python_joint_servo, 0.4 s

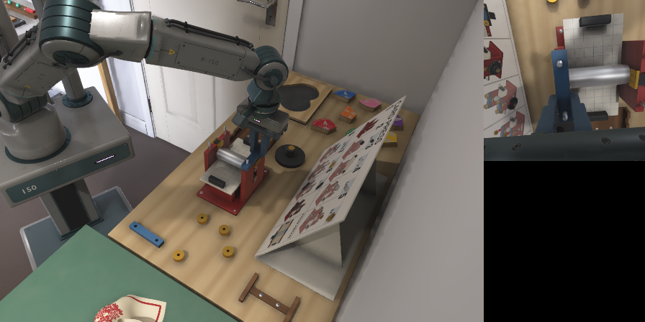R joints -19 48 47 77 -35 70 -45, 477 430 142, 0 -1 -100, -92 -40 0, 17. Torso joints 471. Base. Camera 963 11 753, -56 42 -71, 58 82 3
arm.servo_j([-0.338, 0.834, 0.816, 1.348, -0.617, 1.228, -0.778])
arm.gripper.move(0.017)
torso.move(0.471)
base.move(0.000, 0.000, 0.000)

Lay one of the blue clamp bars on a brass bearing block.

arm.servo_j([-0.338, 0.834, 0.815, 1.350, -0.618, 1.226, -0.778])
arm.gripper.move(0.028)
